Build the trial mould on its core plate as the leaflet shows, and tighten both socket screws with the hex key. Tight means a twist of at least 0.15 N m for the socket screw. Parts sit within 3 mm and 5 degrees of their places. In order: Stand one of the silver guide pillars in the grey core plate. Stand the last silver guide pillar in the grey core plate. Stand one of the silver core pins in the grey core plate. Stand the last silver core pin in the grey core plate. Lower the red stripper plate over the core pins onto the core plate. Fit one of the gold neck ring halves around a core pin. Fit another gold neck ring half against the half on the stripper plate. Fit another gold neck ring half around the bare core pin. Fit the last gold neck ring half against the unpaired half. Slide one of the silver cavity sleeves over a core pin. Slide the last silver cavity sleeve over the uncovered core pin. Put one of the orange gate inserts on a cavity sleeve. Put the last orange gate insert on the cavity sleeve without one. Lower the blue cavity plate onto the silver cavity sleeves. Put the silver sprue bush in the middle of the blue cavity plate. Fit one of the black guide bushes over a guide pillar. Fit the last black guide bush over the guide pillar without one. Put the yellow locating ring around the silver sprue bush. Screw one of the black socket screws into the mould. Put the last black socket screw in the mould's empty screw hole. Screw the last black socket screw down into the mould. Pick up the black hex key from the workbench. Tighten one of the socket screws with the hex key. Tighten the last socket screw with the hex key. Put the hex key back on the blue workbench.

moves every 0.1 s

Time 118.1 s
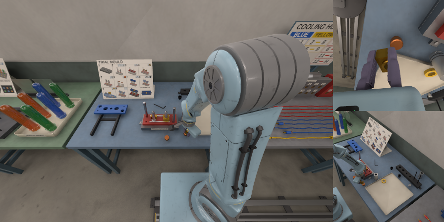C547 R523637335500600500446500584019e526520286 E500547

R437501506500512501500
R437504506500512501500
R438508505500512500500
R440514505500511500500
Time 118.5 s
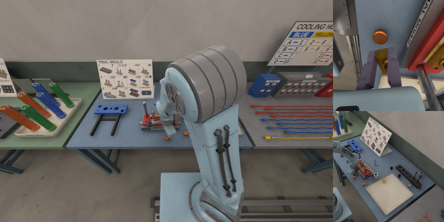C547 R495639338501600500462500593019e512524287 E500547

R444521505500510501500
R459525505500508501500
R478527503500505501500
R493519501
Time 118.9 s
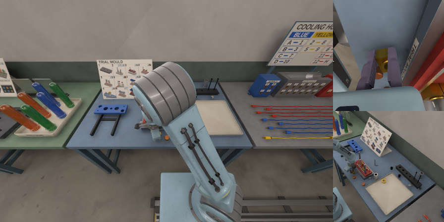C547 R480650339500600500472500596019e497532292 E500547

R499508501
hold
hold
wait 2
R500501501
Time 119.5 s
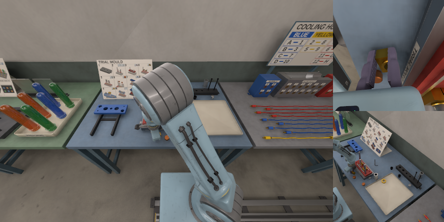C547 R480651339500600500472500596019e496533293 E500547

R500503501
R501504500
R501503500
R500500500
hold
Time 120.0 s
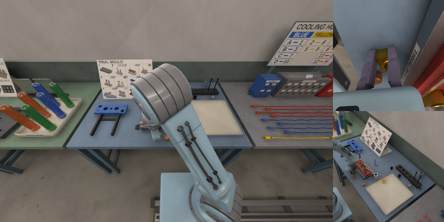C547 R480651340500600500472500596019e495534294 E500547

hold
hold
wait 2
R500500500500500500515
R500500500500500500510
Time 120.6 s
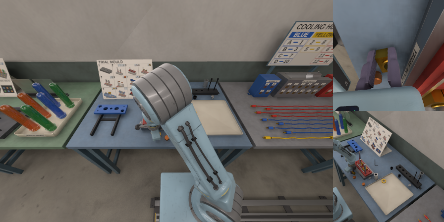C547 R480651340500600500472500596024e495534294 E500547

hold
hold
hold
R499499502
R499497503
